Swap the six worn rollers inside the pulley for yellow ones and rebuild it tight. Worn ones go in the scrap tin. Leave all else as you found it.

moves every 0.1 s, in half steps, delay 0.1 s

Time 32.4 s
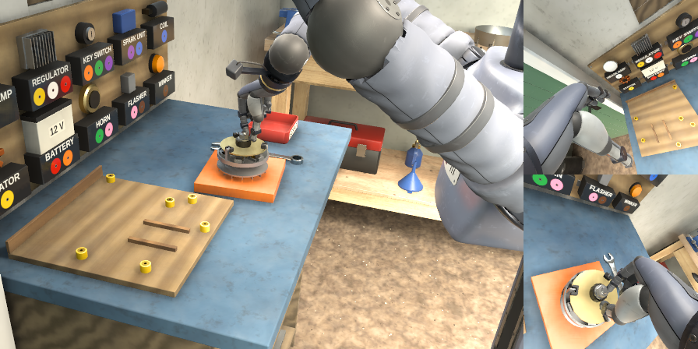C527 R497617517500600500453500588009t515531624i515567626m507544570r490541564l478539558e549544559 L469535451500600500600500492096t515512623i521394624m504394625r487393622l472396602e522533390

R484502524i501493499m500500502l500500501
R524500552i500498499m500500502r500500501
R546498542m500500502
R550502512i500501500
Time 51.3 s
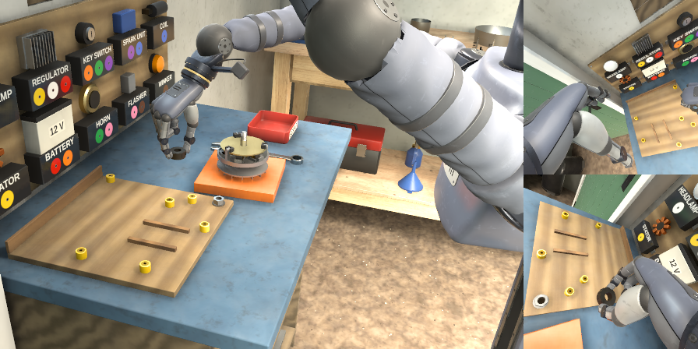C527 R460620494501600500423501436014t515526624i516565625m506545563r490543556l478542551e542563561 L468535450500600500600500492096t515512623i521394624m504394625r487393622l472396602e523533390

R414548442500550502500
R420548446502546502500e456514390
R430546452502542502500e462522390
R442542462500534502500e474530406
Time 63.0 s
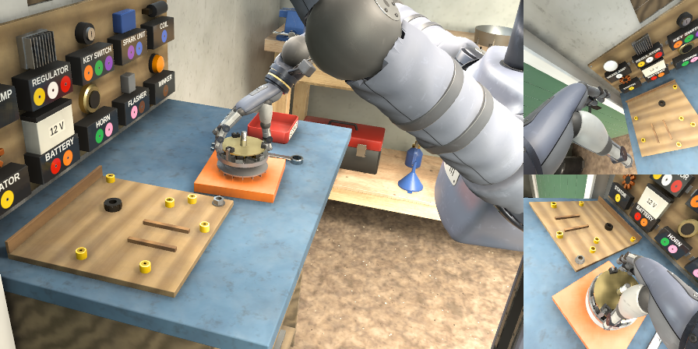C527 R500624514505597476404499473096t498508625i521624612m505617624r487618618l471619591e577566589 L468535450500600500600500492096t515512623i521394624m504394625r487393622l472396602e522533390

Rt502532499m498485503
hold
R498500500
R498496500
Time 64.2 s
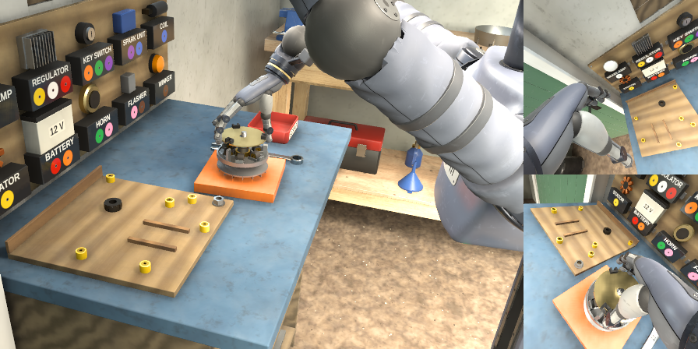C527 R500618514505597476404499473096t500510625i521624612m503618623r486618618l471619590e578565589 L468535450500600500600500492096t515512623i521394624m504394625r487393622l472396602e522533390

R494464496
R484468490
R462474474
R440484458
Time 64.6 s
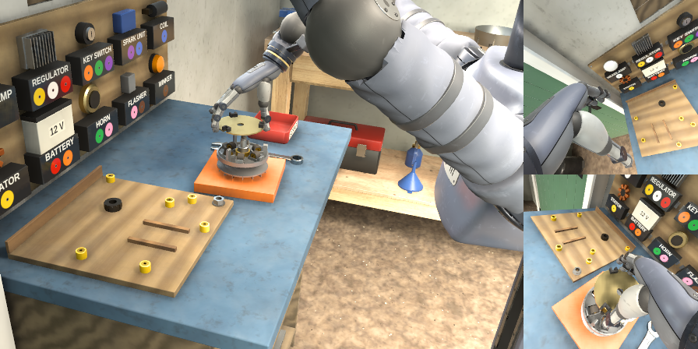C527 R497611513505597476404499473096t500510625i521624612m503618623r486618618l471619590e577561588 L468535450500600500600500492096t515512623i521394624m504394625r487393622l472396602e522533390

R420502444
R408516436e408490436
R404528432e408498428
R404534434e412512424
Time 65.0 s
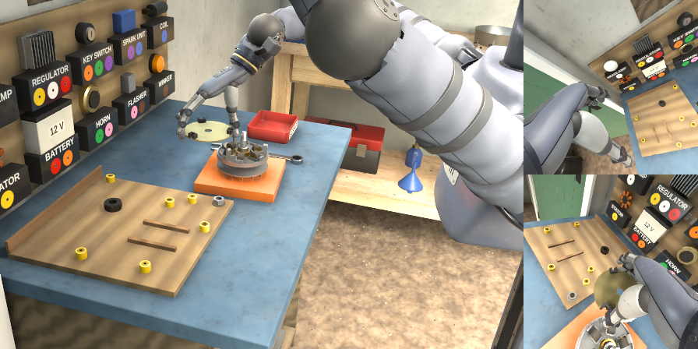C527 R480612501506597476404499473096t500510625i521624612m503618623r486618618l471619590e560558578 L468535450500600500600500492096t515512623i521394624m504394625r487393622l472396602e522533390

R406540436498502502500e418526422
R406544438e426530418
R408548438
R412550440
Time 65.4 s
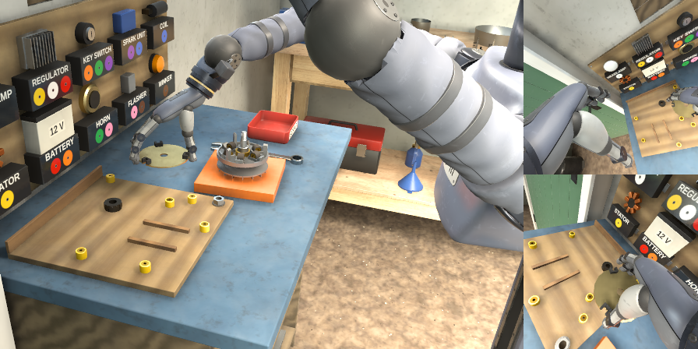C527 R460621487506597475404499473096t500510625i521624612m503618623r486618618l471619590e542563561 L468535450500600500600500492096t515512623i521394624m504394625r487393622l472396602e522533390

R422550446
R432548456
R446544466500500504500
R462540476
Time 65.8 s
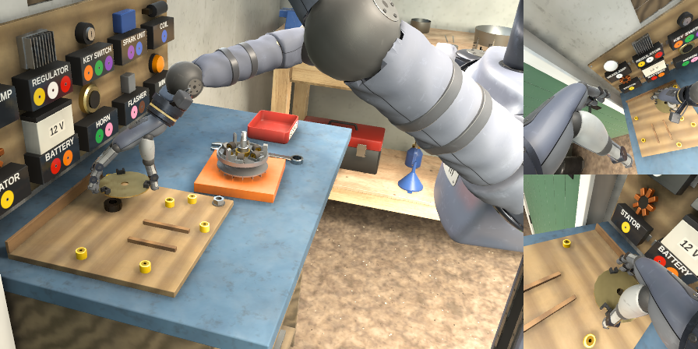C527 R444632476506597475404499473096t500510625i521624612m503618623r486618618l471619590e531573542 L468535450500600500600500492096t515512623i521394624m504394625r487393622l472396602e523533390

R478532486
R490524496
R496512500
hold
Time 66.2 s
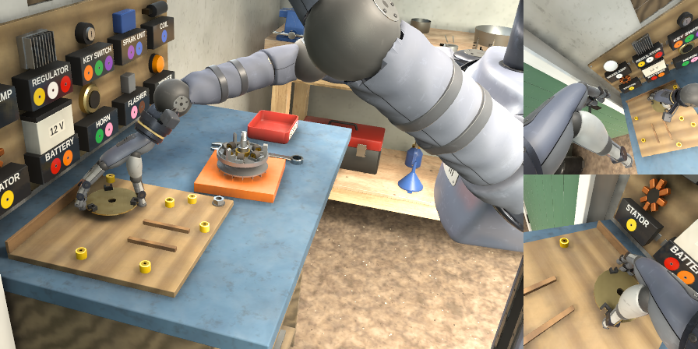C527 R439638473505597475404498473096t500510625i521624612m503618623r486618618l471619590e528580534 L468535450500600500600500492096t515512623i521394624m504394625r487393622l472396602e523533390

hold
Rt500528499m501494501r502491503
Rt500512501m500497501r501494502l500500499
R500498500t500499500m500499500r500499500
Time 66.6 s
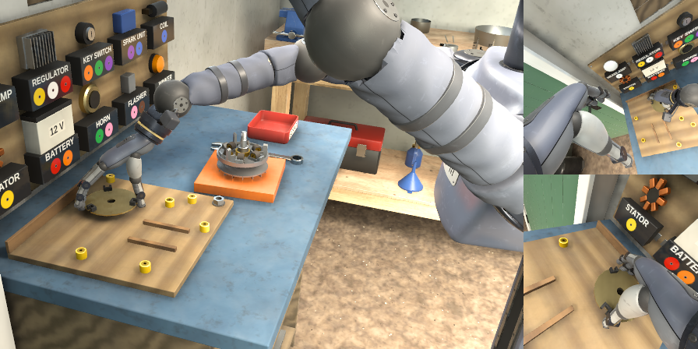C527 R439638473505597475404498473096t500511625i521624612m504620622r486620617l471619590e528581534 L468535450500600500600500492096t515512623i521394624m504394625r487393622l472396602e522533390

R500496500t500497499i500502498m499500500r499500500l499502498
R502488500t500497499i500504497m500501499r500502499l499505495
R502480500t500497499i500505496m500503498r500504498l498506494e500484502
R500476500t503484496i500505496m500506493r501505495l498505493e500482500
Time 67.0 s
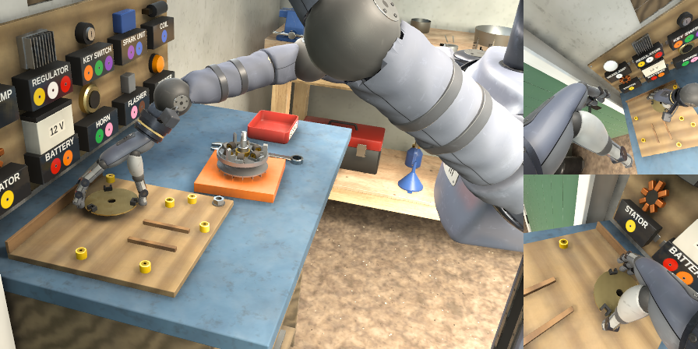C527 R439637473504597475404497473096t500507624i521627610m504621622r486621616l471621588e528580534 L468535450500600500600500492096t515512623i521394624m504394625r487393622l472396602e522533390

R500474500t506473492i500503497m500509489r501508492e500484500
R500476500t509465485i500501499r501509490e500486500
R500478502t507474487m500505493
Rt507485489r501502496
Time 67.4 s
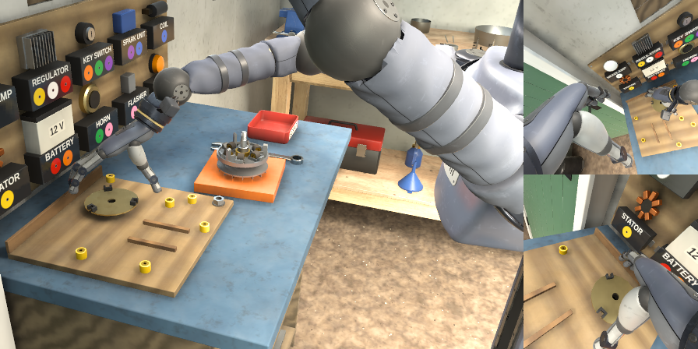C527 R439631473504597475404497473096t508473614i521630607m504630611r487630606l470623586e528576534 L468535450500600500600500492096t515512623i521394624m504394625r487393622l472396602e522533390

R502496500t505494495i500499500l500502497
hold
R500500500t502499499
Rl499502497
Rt501502502i499497503m500492503r500498501
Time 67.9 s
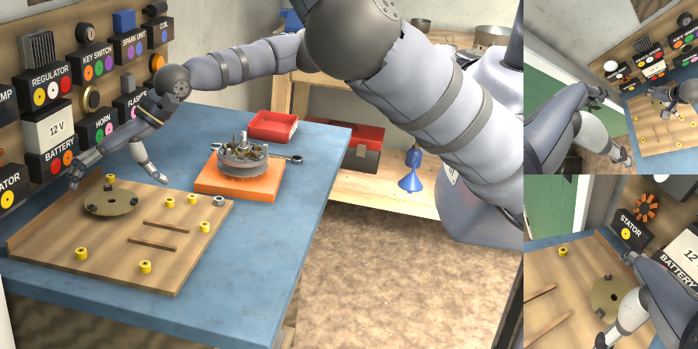C527 R439630473504597475404497473096t514464607i521629607m503631608r488631604l470623586e528575534 L468535450500600500600500492096t515512623i521394624m504394625r487393622l472396602e522533390

Rt501508508i497490509m500460507r499482508l500495505
Rt501515513i495485512m501428490r500435504l503461519
Rt498519512i496478513m502429466r501419477l507427503
Rt501515508i498485508m503458461r502439453l508428468
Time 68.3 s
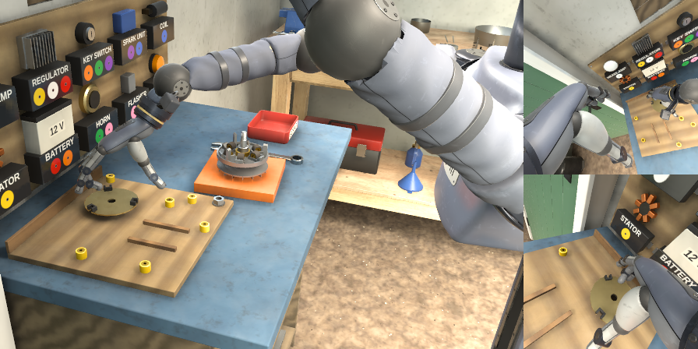C527 R439630473504597475404497473096t516475617i517617618m504570607r487582613l472596604e528575534 L468535450500600500600500492096t515512623i521394624m504394625r487393622l472396602e522533390

Rt501509504i499492504r502475461l505462457
Rt500504502r501495483l502491474
Rl500500491
R500496500t500505501i500496501r500500498l501500495
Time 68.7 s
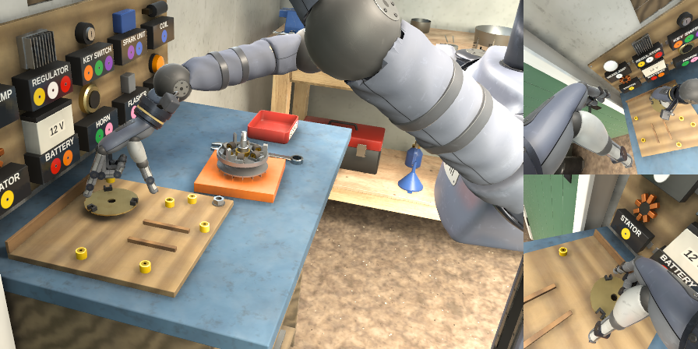C527 R439630473504597475404497473073t516487623i515606624m506544575r490540568l478539564e528575534 L468535450500600500600500492096t515512623i521394624m504394625r487393622l472396602e522533390

R500480500t500512502i500489502
R500458500t500514501i500488501
R500440500t500511500i500487500
R502432502t500506500i500489500
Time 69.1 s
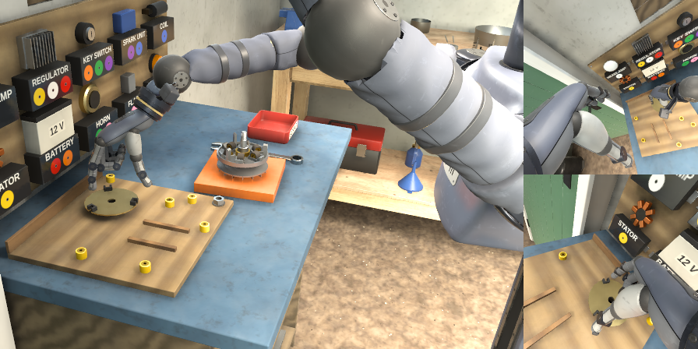C527 R439626473504597475404498473057t515497624i515595626m506544574r490540566l479539560e528574535 L468535450500600500600500492096t515512623i521394624m504394625r487393622l472396602e522533390

R514436512504496500500i499488500
R528442524508490502500t500503498i500488500e514460532
R544444542514484504500t500510500i500488500e528452554
R560444558518478506500t500512500i500488500e536448568
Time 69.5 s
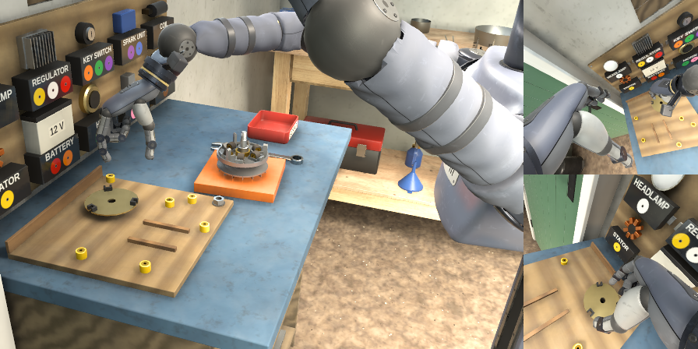C527 R443611477504598479405498469040t515506624i515577625m506544574r490540566l479539560e530566538 L468535450500600500600500492096t515512623i521394624m504394625r487393622l472396602e522533390

R572444566522476508500t500511500i500495500e546454578
R578450570522474508500t500510500i500496500e552462580
R580456572522472510500t500510500
R580462574522470510500t500502499i500494499
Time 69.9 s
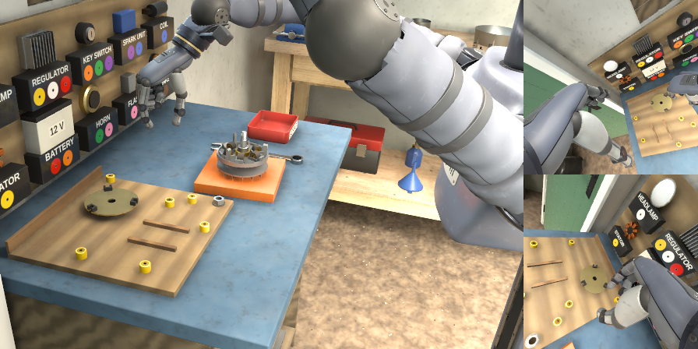C527 R458600492500600495412498452021t515520625i515569626m506544574r490540566l479539560e540556554 L468535450500600500600500492096t515512623i521394624m504394625r487393622l472396602e522533390

R582470576524470512500t501512497i502484496m500500497r500500498l500500498
R584480578522470514500t500503499i500497499m499500500r501500500l500500499e576492578
R586496578522470516500t501512498i501493498m500500499r500500499l500500499
R584512574520472516500t499497501i498509502m500500502r500500501l500500501
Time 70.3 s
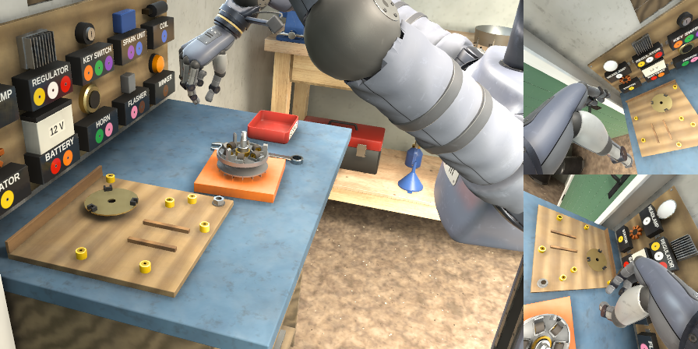C527 R476594508489599511425498434008t516528623i516560624m506544573r490540565l479539558e555553571 L468535450500600500600500492096t515512623i521394624m504394625r487393622l472396602e522533390

R570538564516476514500t499496502i499508502m500500501
R552562550512480510500
R532584530508488504500e536536530
R514592514504496502500e516530516
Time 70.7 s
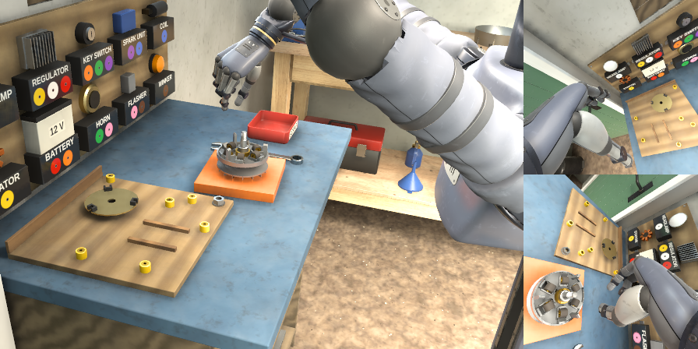C527 R488602520477596518436499423014t515526624i515567625m506544574r490540566l478539559e571560585 L469535450500600500600500492096t515512623i521394624m504394625r487393622l472396602e522533390

R504578502
R502556500
R500528500
hold
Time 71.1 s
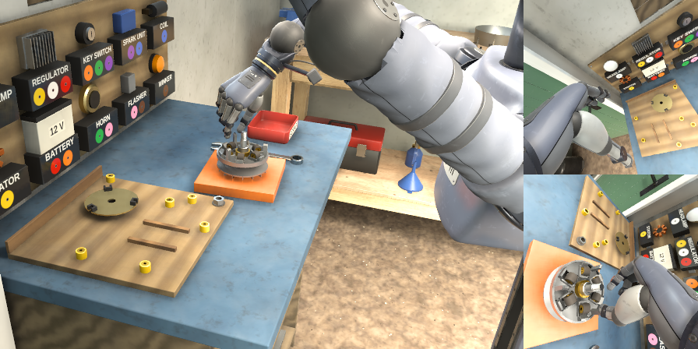C527 R490619522476595519437500422015t515525625i515567625m506544574r490540566l478539559e573565587 L468535450500600500600500492096t515512623i521394624m504394625r487393622l472396602e522533390

R500500500500498500500
hold
R500500500500500500500
hold
hold
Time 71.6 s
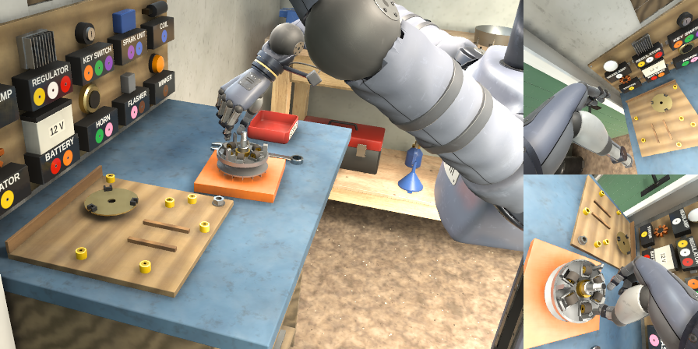C527 R490619522476595519438500422015t515525625i515567625m506544574r490540566l478539559e573566587 L468535450500600500600500492096t515512623i521394624m504394625r487393622l472396602e522533390

R498520498500498500500t501507500i500496500
R494540498500494500500t500507500i500495500
R494536500t500507500i500495500
R496520500t500506500i500495500
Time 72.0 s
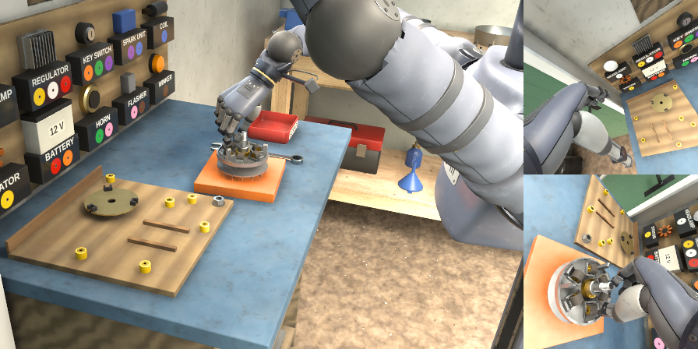C527 R489623522476595519439500420008t515530625i515564626m506544574r490540566l478539559e572567587 L468535450500600500600500492096t515512623i521394624m504394625r487393622l472396602e522533390

Rt500506500i500495500
R500502500t500501499i500495500
Rt501504498i501496498
Rt501509497i501492497m500500498r500500498l501500498
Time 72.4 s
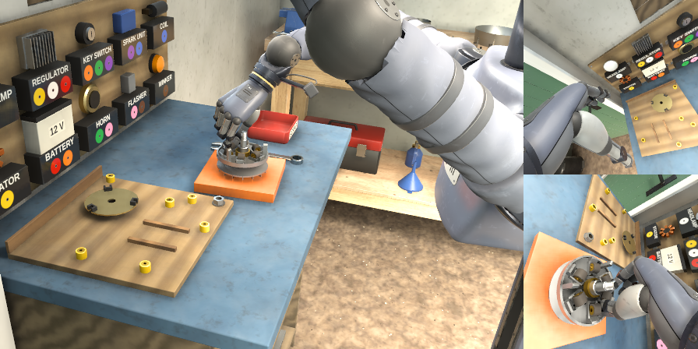C527 R489626522475595519440500420003t514534625i515560626m506544574r490540566l478539559e571568587 L468535450500600500600500492096t515512623i521394624m504394625r487393622l472396602e522533390

Rt502512497i502491497m500500497r500500497
Rt502512497i502490497m500500497r500500497l501500497
Rt502512496i502489496m500500497r500500497
R500498500i502488496m500500497r500500497l501500498
